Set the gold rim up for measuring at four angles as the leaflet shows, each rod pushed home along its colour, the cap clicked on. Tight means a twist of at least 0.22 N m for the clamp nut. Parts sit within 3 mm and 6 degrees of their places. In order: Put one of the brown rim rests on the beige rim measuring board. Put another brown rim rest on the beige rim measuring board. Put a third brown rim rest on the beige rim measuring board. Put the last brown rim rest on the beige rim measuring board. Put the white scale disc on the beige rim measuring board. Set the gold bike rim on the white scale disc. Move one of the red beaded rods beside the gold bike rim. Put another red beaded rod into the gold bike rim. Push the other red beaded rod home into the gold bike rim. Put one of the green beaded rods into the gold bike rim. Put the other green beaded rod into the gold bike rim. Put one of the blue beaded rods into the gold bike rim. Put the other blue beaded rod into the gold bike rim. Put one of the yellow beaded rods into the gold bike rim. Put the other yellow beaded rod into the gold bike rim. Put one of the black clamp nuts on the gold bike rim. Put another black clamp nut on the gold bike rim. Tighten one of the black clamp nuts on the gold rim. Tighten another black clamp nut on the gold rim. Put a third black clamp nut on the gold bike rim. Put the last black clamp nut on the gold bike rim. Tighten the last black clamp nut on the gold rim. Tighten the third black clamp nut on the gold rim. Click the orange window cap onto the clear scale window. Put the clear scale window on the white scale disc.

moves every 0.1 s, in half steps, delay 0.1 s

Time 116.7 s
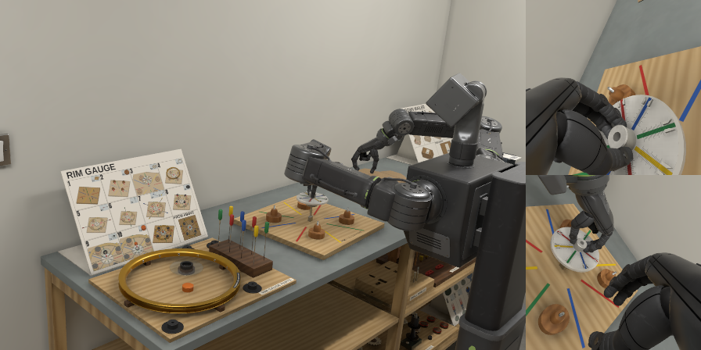C519 R594649717500600500408500538037t513514604i520564605m506564605r492533555l482533550e691612718 L552674715500600501504501400015t512476604i520447605m505448605r492464547l482465543e534619619

L501514497
L500514496
L500514496
L500514496
L500514496
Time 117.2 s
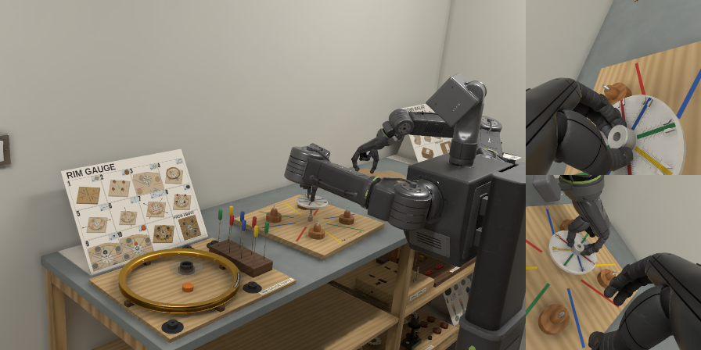C519 R594650717500600500408500538037t513514604i520564605m506564605r492533555l482533550e691612718 L552677715500600501503501400015t512476604i520447605m505448605r492464547l482465543e534620619

L501514497
L501512497
L501512497
L500512496
L500514496
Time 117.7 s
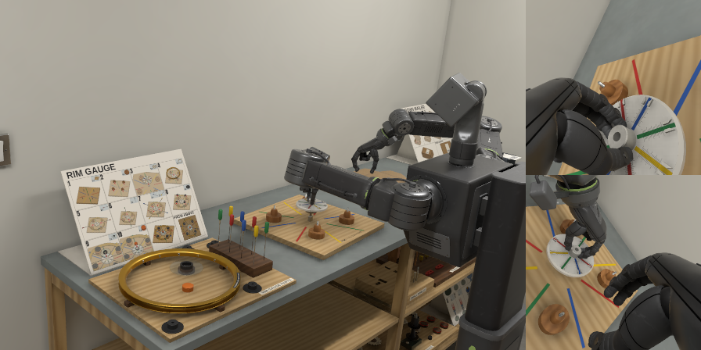C519 R594650717500600500408500538037t513514604i520564605m506564605r492533555l482533550e691612718 L552681715500600501503501400015t512475604i520447605m505448605r492464547l482465543e534622619

L500514496
L499514498
L501514497
L501514497
L500514496
